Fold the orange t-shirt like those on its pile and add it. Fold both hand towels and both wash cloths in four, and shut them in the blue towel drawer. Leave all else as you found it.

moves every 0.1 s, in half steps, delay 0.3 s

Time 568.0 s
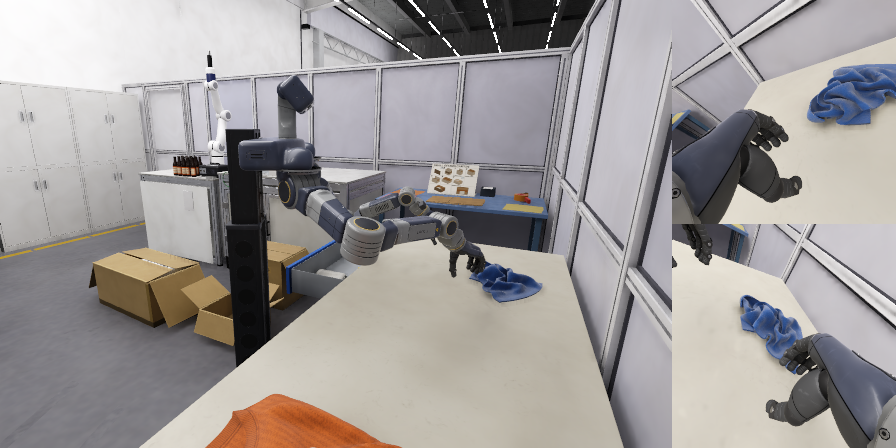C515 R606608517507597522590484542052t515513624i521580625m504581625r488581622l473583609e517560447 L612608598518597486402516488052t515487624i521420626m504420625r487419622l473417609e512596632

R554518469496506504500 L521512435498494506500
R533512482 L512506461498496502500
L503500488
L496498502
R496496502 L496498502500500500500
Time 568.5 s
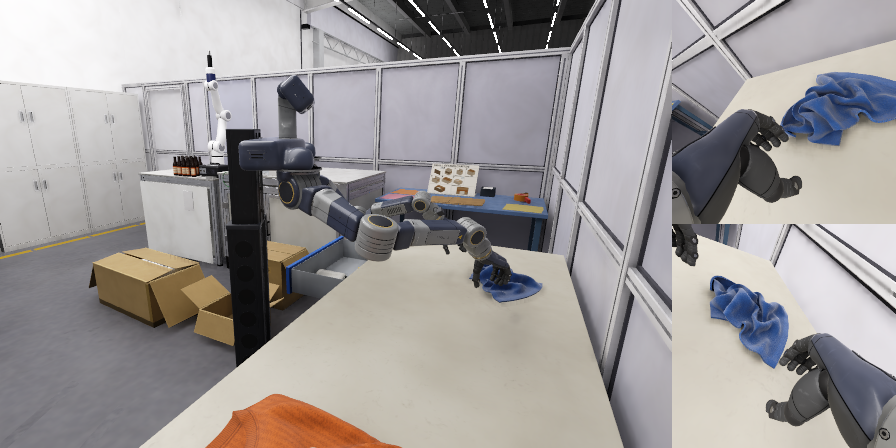C515 R620613509503598520592490538052t515513624i521580625m504581625r488581622l473583609e525560454 L619612581513598485402511483052t515487624i521420626m504420625r487419622l473417609e522591623

hold
hold
L498500502
hold
R496496504 L496498504
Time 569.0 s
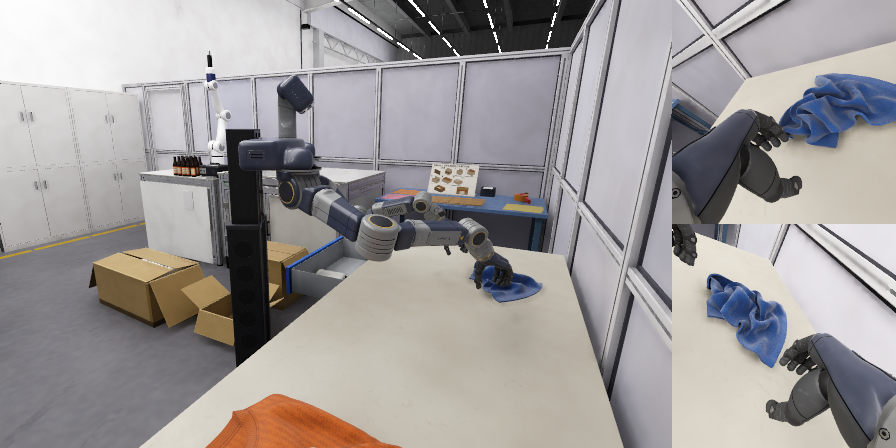C515 R620613509503598520592489538052t515513624i521580625m504581625r488581622l473583609e525560453 L619612581513598485402510483052t515487624i521420626m504420625r487419622l473417609e522591623

L496498506
R498496502
hold
hold
R513506515496490502500t500503500i500498500m500497500r500497500l500497500 L507510482502488504500t500497500i500503500m500502500r500503500l500502500
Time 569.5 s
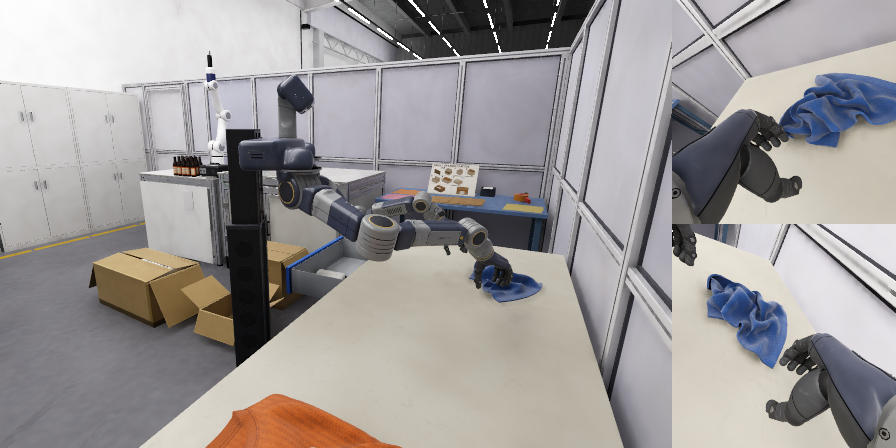C515 R620613509503598520592489538052t515513624i521580625m504581625r488581622l473583609e525560453 L618612581513598485402510483052t515487624i521420626m504420625r487419622l473417609e521591623

R529514526494478502500t500505500i500495500m500495500r500495500l500494500 L514518461504476506500t500495500i500505500m500505500r500505500l500504500
R532520532492474502500m500495500r500495500 L519522451504472506500i500505500r500505500l500504500
R532520530490476501500t500503500i500499500m500499500r500496499 L518522453504472508500t500496500i500502500m500501500l500504500
R532516530490476501500t501514498i500494500m500496499 L516520453504472508500t501485498i500508499m500503500
R529512528492476502500t500503500i500498500m500499500r500499500 L514516457504474506500t500497500i500503500m500501500
R515508519496484500500t501511498i500493499m500495499 L505508474502484502500t501490498i500506499m500505499
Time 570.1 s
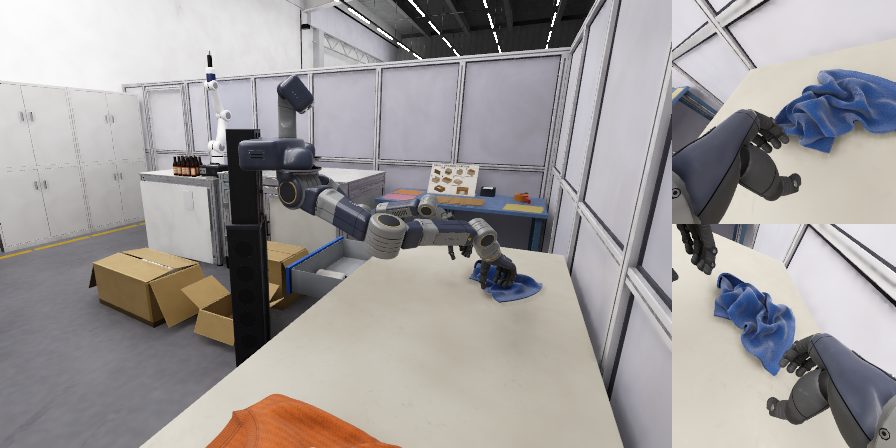C515 R626616514499599515585493552043t515518624i521576625m504576625r488577622l473578609e534561466 L622616574510599489406506467043t515482624i521424626m504424625r487424622l473421609e528585612

Rt499494501i500502500m500501500 L498500492t499507501i500496500m500499500
Lm500499500
Rt499492501i500504501 L498498502
R496498502
hold
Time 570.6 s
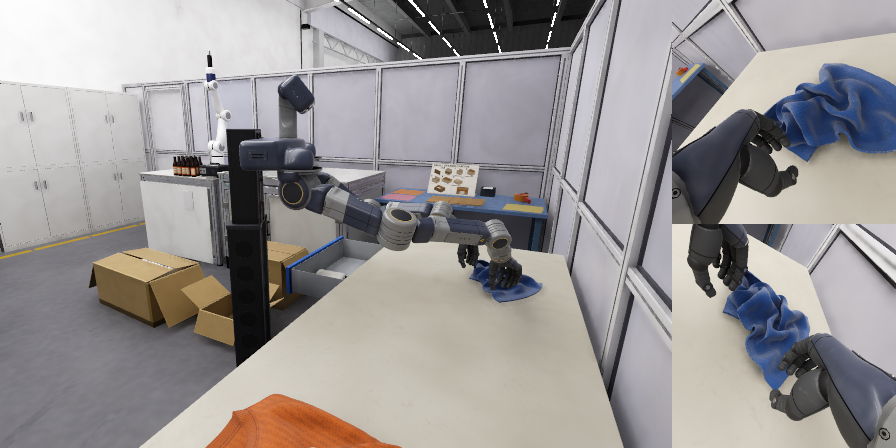C515 R632619518496599511577496563033t515525624i521572625m504573625r488575622l473577609e540561476 L625619566508599492412503453033t515476624i521428625m504426625r487424622l473423609e532579603

R498500502 L498502502500498500500
R506516508498496502500 L504518500500494502500
R511534515498492502500 L510534497500490502500
R507544512498492502500 L508544498498490502500
R500544504 L502544500
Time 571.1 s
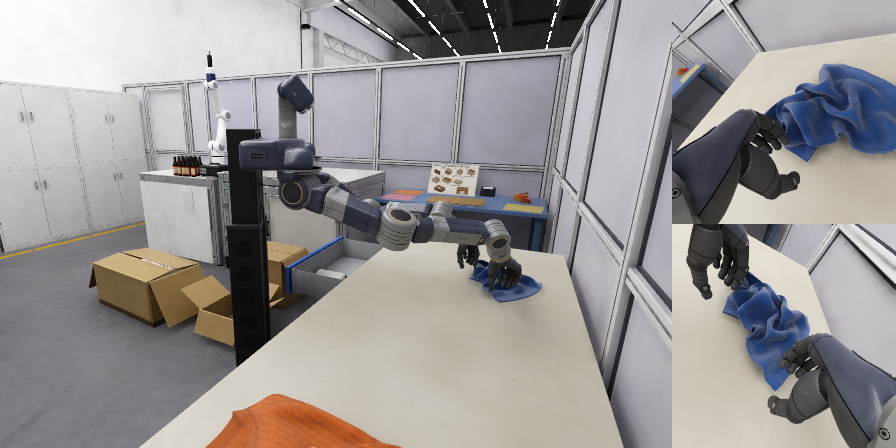C515 R632620518496599510577496563041t515519624i521575625m504575625r488575622l473577609e541561479 L625620566508599492412503452040t514481624i521425625m504425625r487424622l473423609e532578602

R494530502 L498530502500498500500
R494514502 L496516502
R494508502 L496512502
R494508502 L496514502m500500501
R494508502m500500501 Li501500501
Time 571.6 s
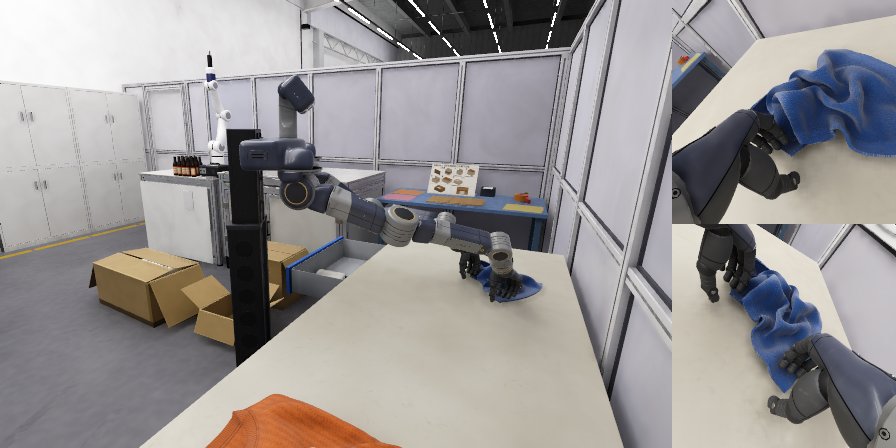C515 R634630520494599509574498567041t515519624i521575625m504575625r488575622l473577609e544562491 L627630565507599492415502447040t514481624i521426625m504425625r487424622l473423609e532577597

L496512502
hold
hold
Rt500504500i500496500m500497501r500496500l500495500 Lt501496500i500505500m500504500r500505500l500504500
Rt500505500i500495500m500496501r500495500 Lt501495500m500505500r500506500
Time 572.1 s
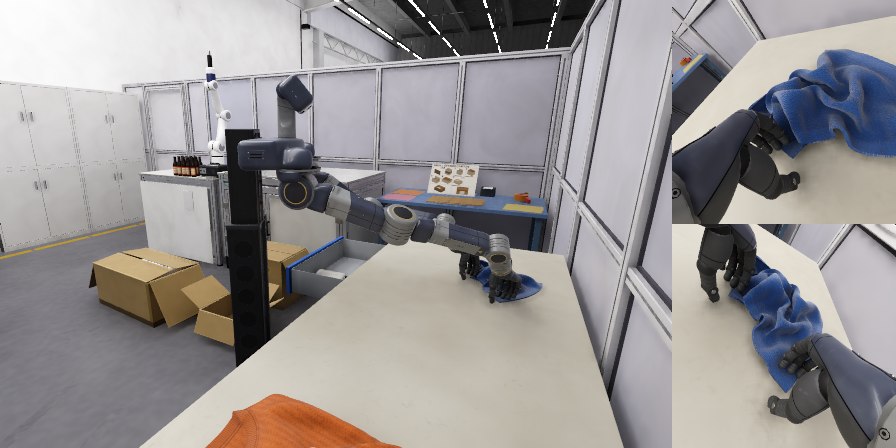C515 R634631520496599509575497567040t515519624i521575625m504574625r488575622l473577609e544562493 L627630565509599493415503447040t514481624i521426626m504426625r487424622l473423609e532577597

R492506500i500495500r500495500l500495500 Li500506500m500505500r500506500l500504500
Rt500504500i500495500m500496500r500495500l500495500 Lt500496500i500506500m500505500r500506500l500505500
Rt500504500i500495500m500496500r500495500l500495500 Lt500496500i500501500m500505500r500506500
Ri500494500m500496501r500495500l500495500 Lt500496500m500505500r500506500l500505500
Rt500504500i500494500m500497501r500494500l500495500 Lt500496500m500505500r500506500l500505500
Rt500504500i500494500m500497501r500495500l500495500 Lt500496500m500506500r500506500l500505500
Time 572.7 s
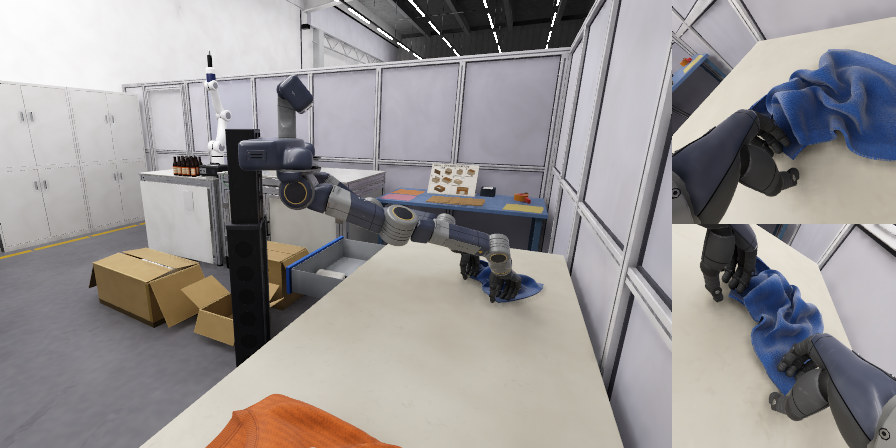C515 R634631521496599509574497567028t515525624i521568626m504568624r488568622l472569609e544563492 L627630566509599492415503447028t515475624i521430626m504433625r487434622l473430609e532577597

Rt500504500i500494500m500496501r500494500l500495500 Lt500496500m500506500r500506500l500505500
Rt500504500i500494500m500496501r500494500l500495500 Lt500496500m500506499r500506500l500505500
Rt500504500i500493500m500496501r500494500l500495500 Lt500496500m500507499r500506500l500505500
Rt500504500i500493499m500496500r500494500l500495500 Lt500496500m500507499r500506499l500505500
Rt500504500i500493499m500496500r500494499l500495500 Lt500496500m500506500r500506499l500505500
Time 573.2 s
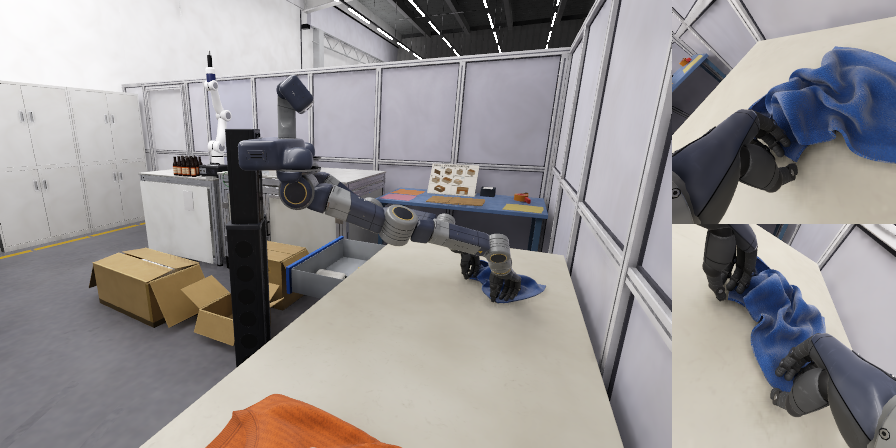C515 R634631521495599509574497567015t515531624i521559626m504561625r488559622l472561609e544563492 L627630565509599492415503447019t515469624i521430625m504439626r487443622l473438609e532577597

Rt500505500i500494499m500496501r500494499l500495500 Lt500496500m500505500r500506500l500505500
Rt500505500i500495499r500494500l500495500 Lt499496500m500505500l500505500
Rt500505500i500495499m500497501l500495500 Lt499495500m500506500l500505500
Rt499506500m500497501r500496500l500495500 Lt500495500m500506500l500505500
Rt499507500m500497501 Lt500495500l500504500
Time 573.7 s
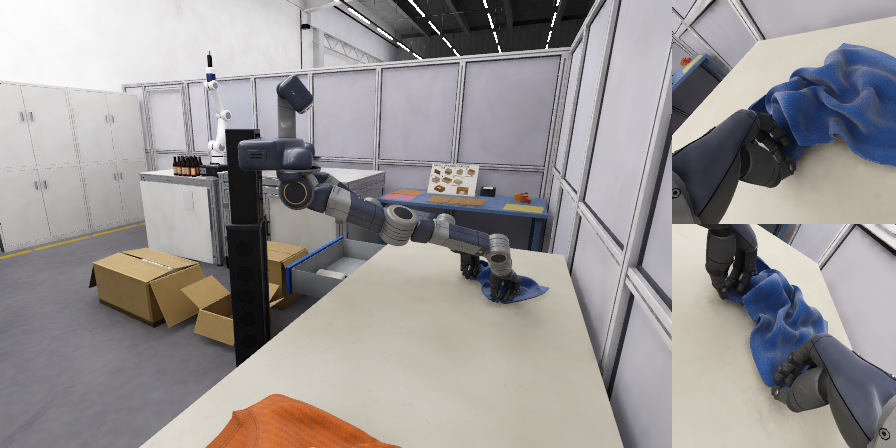C515 R634631521495599509574497567001t516536625i521550625m504554624r488551622l472554609e544563492 L627630565509599492415503447009t515463624i521429625m504448626r487452622l473445609e532577597

Rt499508499 Lt500494500m500502499
Rt499510498m500501500
Rt501518493i499492497m500496498 Lt500495499r500496500l500499500
Rt502531486i498484493m501492496 Lt501485494i500508499m501506497r500495500l500495500
Rt504540477i497479489m501488495 Lt503472486i499516496m501510495
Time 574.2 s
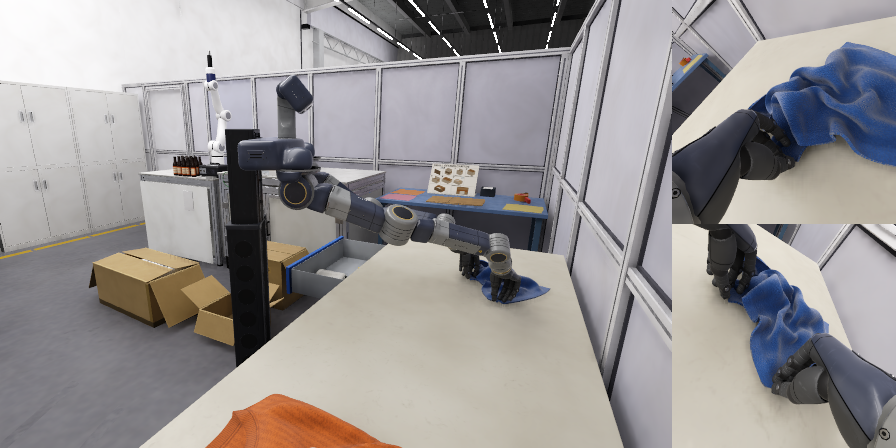C515 R634630521495599509574497567000t516539626i521548625m504552626r488547622l472549609e544562492 L627630565509599492415503447002t515458625i521429625m504452626r487453622l473451609e532577597

Lt504466479i499521494m501512493
Lt503476484
Rt506534480 Lt503481487
Ri497477488m500493496 Lt503483488
hold
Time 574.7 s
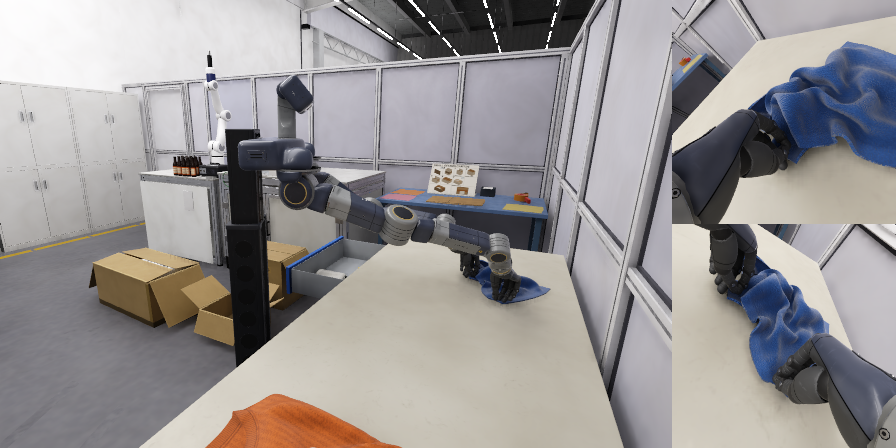C515 R634631521495599509574498567000t513547623i521550625m505548624r488546621l472549609e544563492 L627630565508599492415503447000t517440618i521434624m505460622r487448622l473446610e532577597

hold
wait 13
R488492491502504498500 L488496505500502500500
R481478485504506496500 L484482507502504498500
R475468483504508494500e471506412 L482472507504504494500
R475462487504510494500 L482464507504506494500e497510528
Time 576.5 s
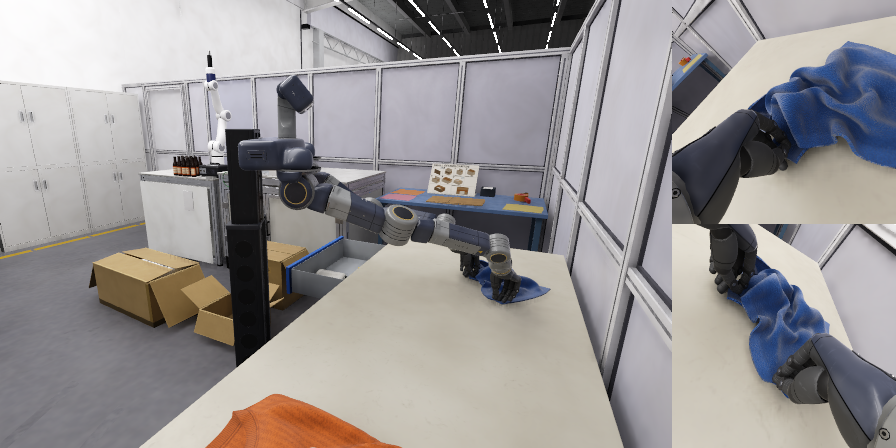C515 R634630521495599509575497567000t513547623i521550625m504548624r488546621l472549609e543564488 L627630565508599492415503447000t517440618i521434624m505460622r487448622l473446610e532578598

R475460487506510494500 L484462509504506494500
R477462487506508492500 L485464511504506494500
R477466487504508494500t503509497i499494497m501500500r500504500l501504500 L485466509504506492500
R479466487504508494500 L486466507502506492500m500500498
R486476491504506496500t503512495i498491496m501499499 L490478505502504496500t501489492i500512496m499498499
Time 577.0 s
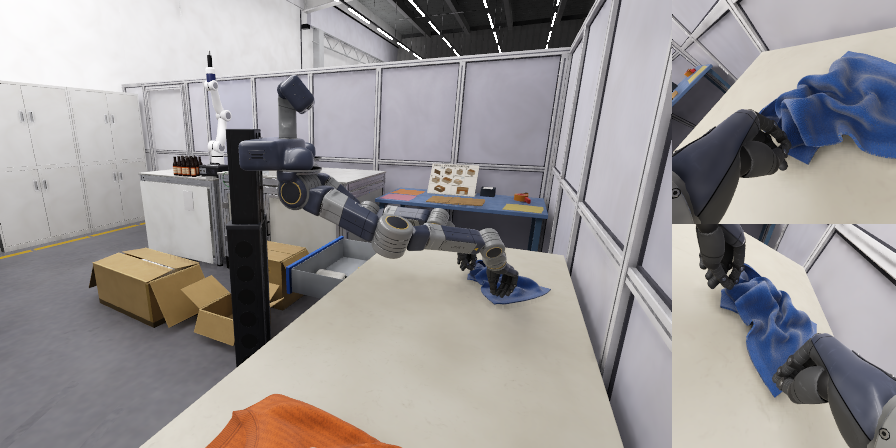C515 R628622516502599514580490560000t513547623i522550625m503548624r488547622l472549609e534564467 L623622567513599495413510452000t517440618i521434625m505460622r487448622l473446610e530583606

Rt503518492i498488495m500497498 Lt500497497i500507499m499496501
Rt502514493i499489496m500498499 Lt499505501i500502500m499494503
Rt501508496i500492497m499500500 Lt499513504i500497501m499493504
R496498502t500500499i500496499m500502501 Lt499513504i500496501m500494503
Rt500499500i499497499 Lt498510504
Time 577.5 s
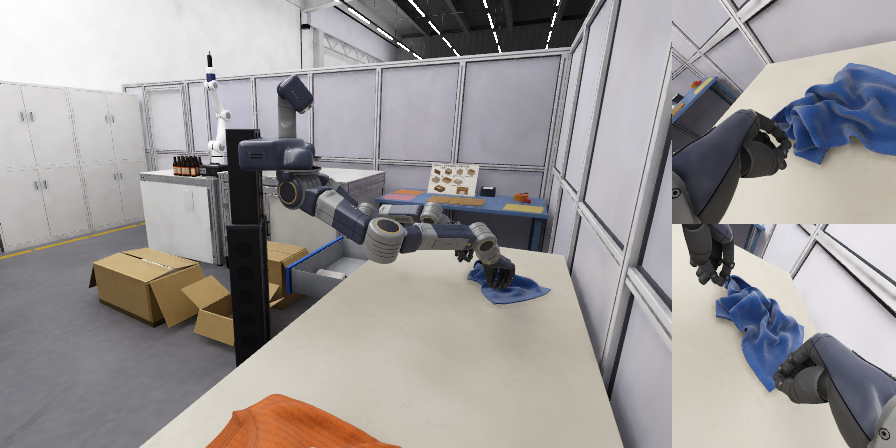C515 R626616514506598517582486555000t514547623i521553626m504549624r488550622l473553609e530564461 L621617569517598497412514455000t516441617i522434625m504457621r487448622l473446610e529584608

Rt500500499 L496496500t498511504i500501501m500497501r500501500l500501500
Rt500501499 L498496500t498507503i500505500
Ri500498499m499501501 Li500507500
Lt498502501i500508500
Li500507499
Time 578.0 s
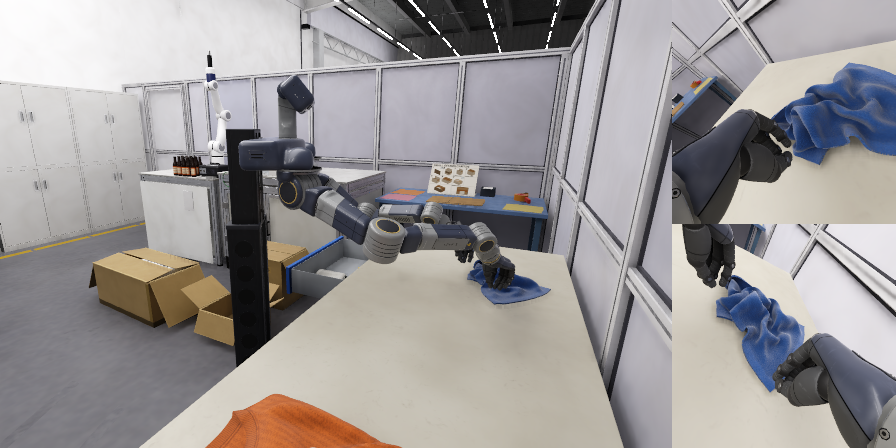C515 R625616514506598517582486555000t514544623i522552626m504550625r488550622l473553609e530564461 L621616568517598497412514455000t516454622i522432626m504451624r487448622l473446610e529584608

Li500508499
R500500504498500500500t501500500i500500501m500501500r500502500l499502500 L496498504t499511500i500498499m500492499r501492499l500492500
R504502506t500490501i501509501m500509500r499509501l498510501 L492496508500504500500t499520500i499487500m499481500r500480501l499482500
R507502510496500502500t500478501i501520501m500517500r499521501l499516501 L487494509500506500500t500525500i499479500m500479500r500478501l499477500
R507502510496500502500t500476501i500521500m501518500r500523500l500518500 L487494511500506500500r500486500l500483500
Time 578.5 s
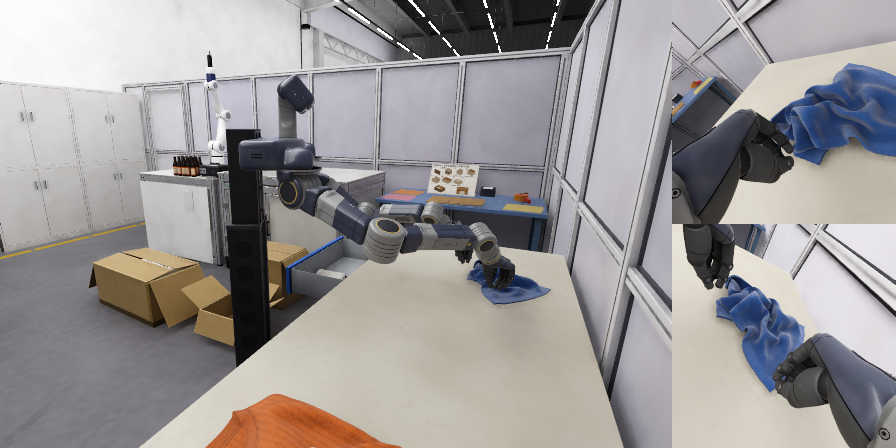C515 R625616514506598517582486555000t514543623i522552626m503551626r488550622l473553609e530564461 L621616568517598497412514455000t515458624i522443625m504449625r487449622l473447610e529584608

R507502510496500502500i499516499m501514500r501515499 L487496511500506500500m501489500r500490499l500489499
R508502508496500502500m501509500r501507499l501509499 L487494511500508500500
R508502508496500502500t501498500i499503499l501506499 L487494511500508500500t501500500m500496501
R507502510496498502500 L487494511500506500500
R507502510496498502500i499499500 L487494511500506500500
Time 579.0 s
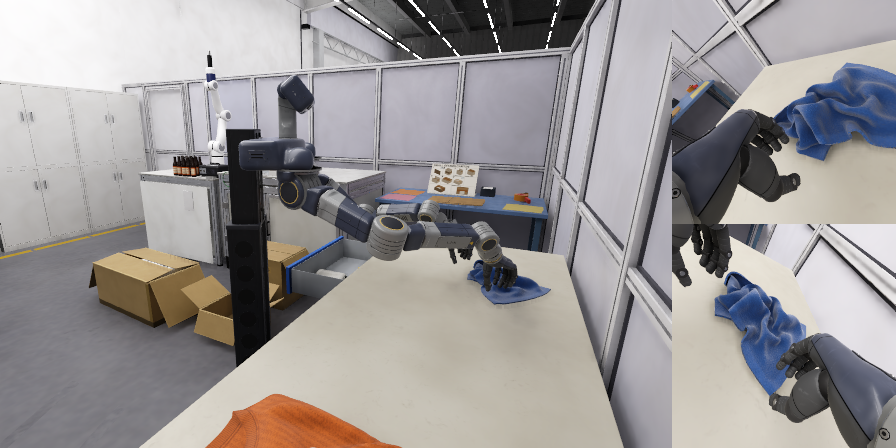C515 R628618516504599513582489556039t514519624i522574626m504571625r488574622l472573610e534563466 L619615570517598496409514460045t514484624i521422625m504425625r488424622l472421609e526587612

R507502510496500502500 L489494511498506500500
R507504510496500502500 L487494509500506500500
R508504508496500502500 L487494509500506500500
R508502508496500502500 L487494509500506500500
R508502508496500502500 L489494511500506500500
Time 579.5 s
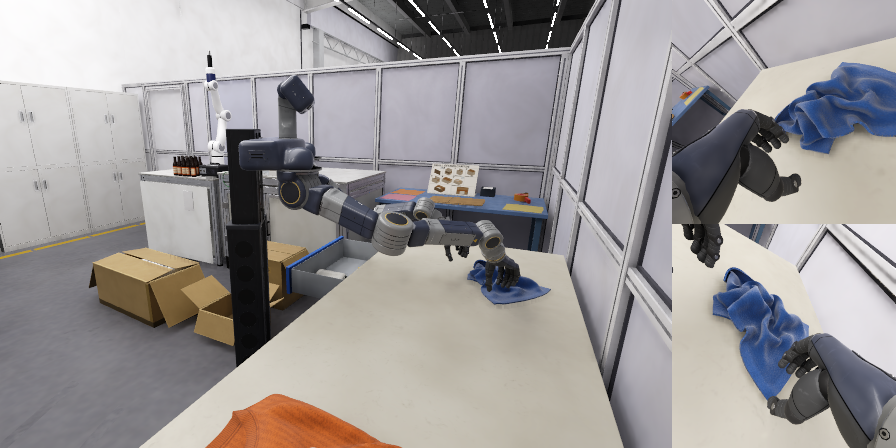C515 R631619518501600510582493557042t515518624i521575626m504575625r488576622l473578609e537561471 L616614573517598495407514466046t515484624i521422625m504423626r487422622l472419609e524590616

R506502508496500500500 L489496509500506500500
hold
hold
R498496500500500500500
hold
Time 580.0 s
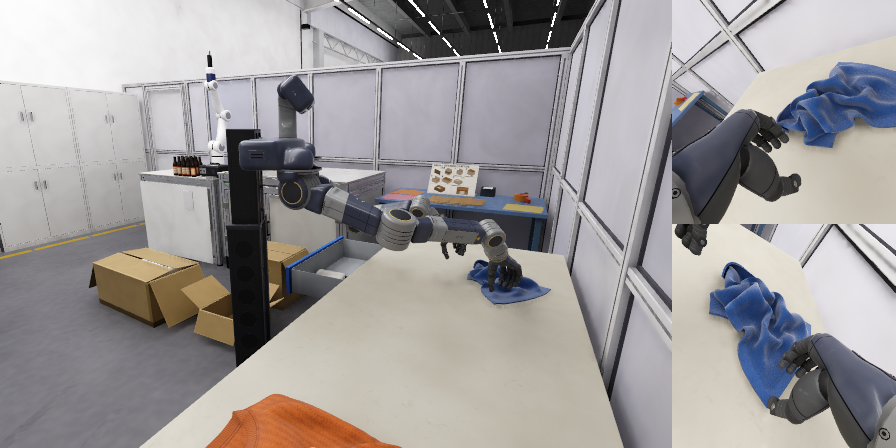C515 R633620520500600506582496557042t515518624i521575626m504575625r488576622l473578609e540560476 L614613575516598494405514471046t515484624i521422625m504423626r487422622l472419609e522591619

hold
R507514510498498500500
R517530517494496500500
R511542515
R502540506
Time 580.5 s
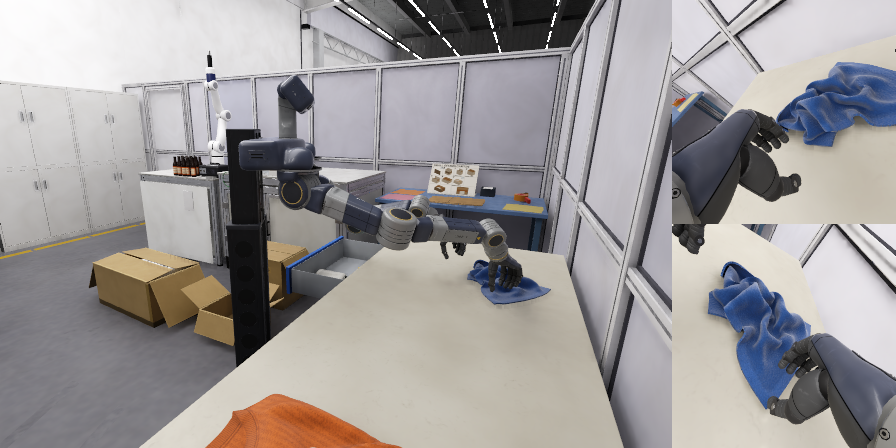C515 R634620520500600506582497557042t515518624i521575626m504575625r488576622l473578609e541561478 L614613575516598494405514471046t515484624i521422625m504423626r487422622l472419609e522591619

R496528500
R496514500
R496510500
R496510502498500500500
Rt500501500
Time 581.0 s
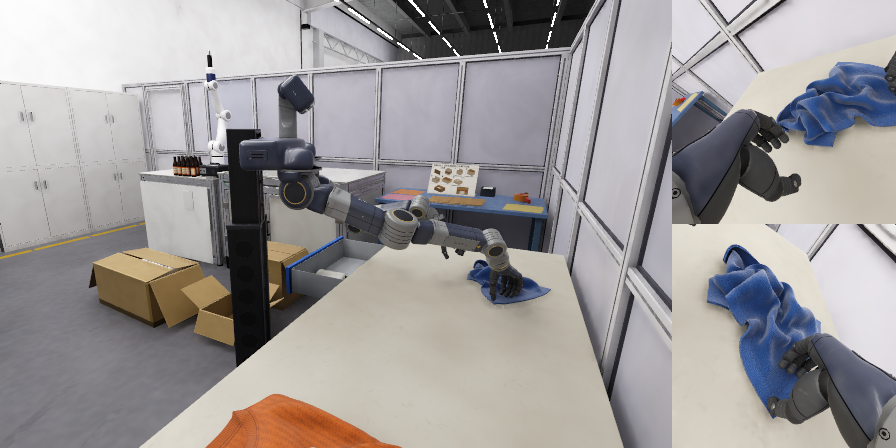C515 R636630522500600504581498559042t515518624i521575626m504575625r488576622l473578609e542564487 L614613575516598494405514471046t515484624i521422625m504423626r487422622l472419609e522591619

Rm500501500
hold
hold
Rt500505500i500495499m500497500r500496500l500495500
Ri500495500m500496500r500495500l500494500
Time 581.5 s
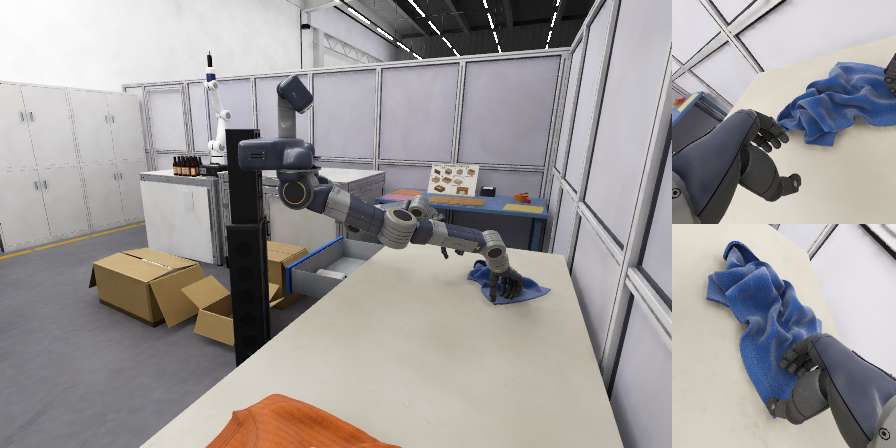C515 R637631522500600503581498559042t515517624i521574626m504574625r488576622l473578609e543564488 L614613575516598494405514471046t515484624i521422625m504423626r487422622l472419609e522591619

Ri500495500m500496500r500495500l500494500
Rt500505500i500496500m500496500r500495500l500494500
Ri500495500m500496500r500495500l500495500
Rt500505500i500495500m500496500r500495500l500495500
Rt500505500i500495500m500496500r500495500l500495500
Rt500505500i500495500m500496501r500495500l500496500
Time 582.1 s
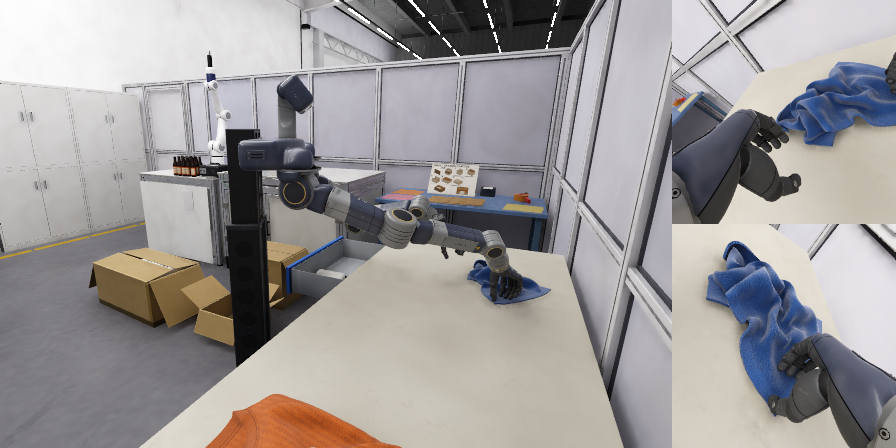C515 R637631522500600503581498559033t515521624i521568625m504569625r488568622l473569609e543564488 L614613575517598494405514471046t515484624i521422625m504423626r487422622l472419609e522591619

Rt500505500i500495500m500496501r500495500l500496500
Rt500506500i500495500m500495500r500495500l500496500
Rt500506500i500494500m500495500r500495500l500496500
R494508498t500506500i500494500m500495500r500495500l500496500
Rt501506500i500494500m500495500r500495500l500496500
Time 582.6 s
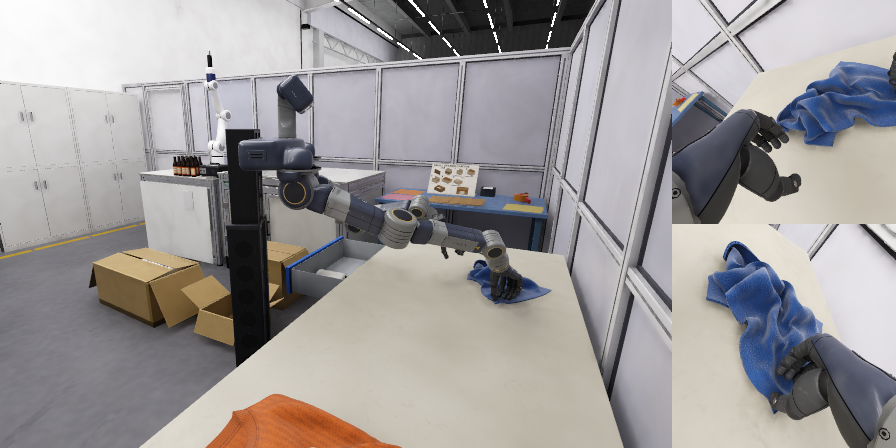C515 R637630522500600503581498559021t515526625i521561626m504563625r488560622l472562609e543564488 L614613575517598494405514471046t515484624i521422625m504423626r487422622l472419609e522591619

Rt500507500i500493500m500495500r500495500l500496500
Rt500507499i500493499m500495500r500495500l500496500
Rt500508499i500492498m500494500r500495500l500496500
Rt500503499m500494499r500495500l500496500
Rm500494500r500496500l500495500
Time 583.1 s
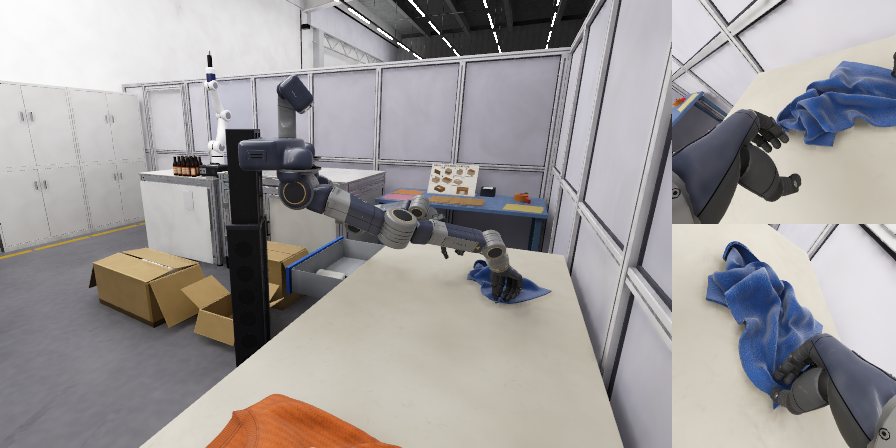C515 R637630522500600503581498559007t515532625i521552626m504556626r488553622l472556609e543564488 L614613575517598494405514471046t515484624i521422625m504423626r487422622l472419609e522591619

Rm500494500
Rt500510497i499496498m500498498
Rt502525491i498488495m501496496
Rt504537483i498481491m501492494
Rt505539481i498478490
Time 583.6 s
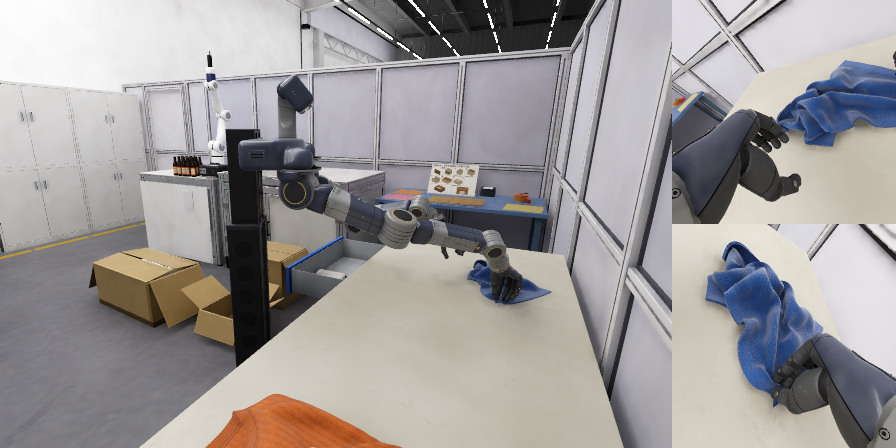C515 R637630522500600503581498559002t515532625i521550625m504549626r488547622l472550609e543564488 L614613575516598494405514471046t515484624i521422625m504423626r487422622l472419609e522591619

hold
Ri498478489m501491496
Rt505537481i497478489
hold
hold
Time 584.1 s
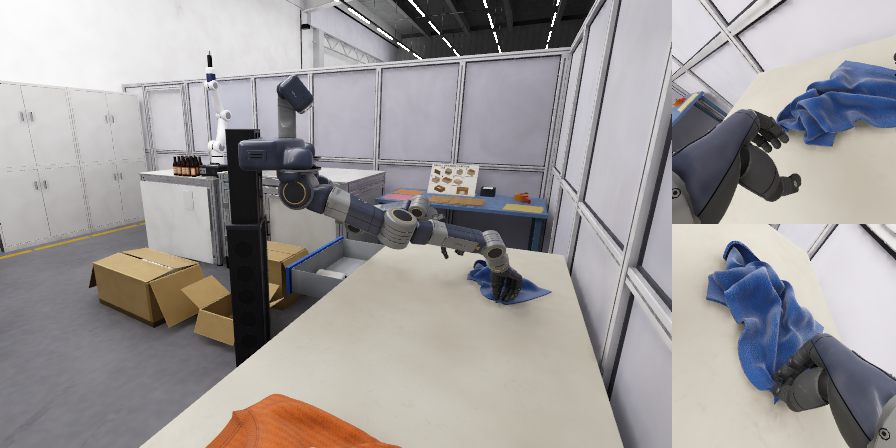C515 R637631522500600503581498559000t515537624i521550626m504549624r488547622l472549609e543564488 L614613575517598494405514471046t515484624i521422625m504423626r487422622l472419609e522591619

Rt505537481m499490495
hold
hold
Rt505538480i496477488m501490495
hold
hold
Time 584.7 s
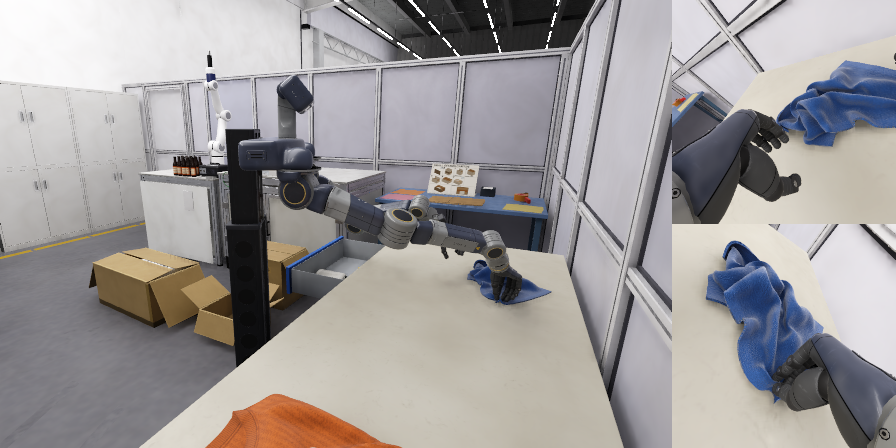C515 R637631522500600503581498559000t515537624i522550626m503549625r488547622l472549609e543564488 L614613575517598494405514471046t515484624i521422625m504423626r487422622l472419609e522591619

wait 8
R492490500
R488474497e496486470
R484464495
R480462493502502498500
R478464491504504498500
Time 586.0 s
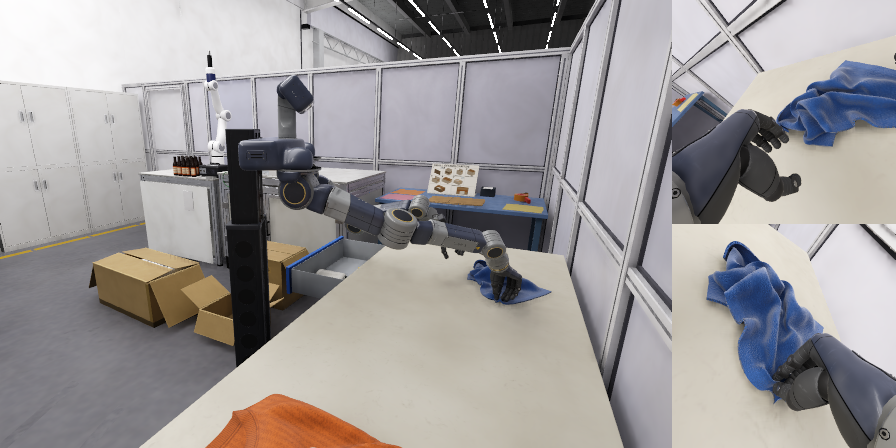C515 R636629522500600503581499559000t515538624i522551626m502548624r488547622l472549609e542563484 L614613575516598494405514471046t515484624i521422625m504423626r487422622l472419609e522591619

R479468489506506496500
R477472487508508496500
R473474485510508497500
R469474482510508497500
R467478480508510496500
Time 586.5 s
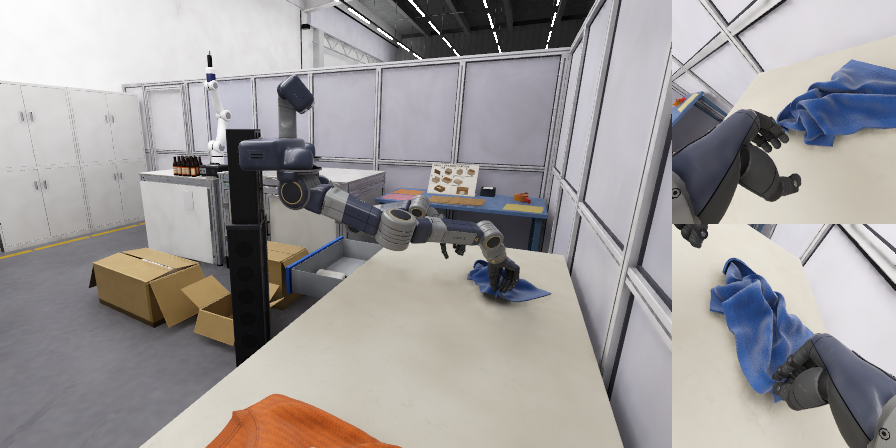C515 R632620519502600506583495556000t515538624i522551626m502548625r488547622l472549609e537561470 L614613575516598494405514471046t515484624i521422625m504423626r487422622l472419609e522591619

R465480478508510496500e468496454
R465484478508508496500
R477490487
R490496497
hold
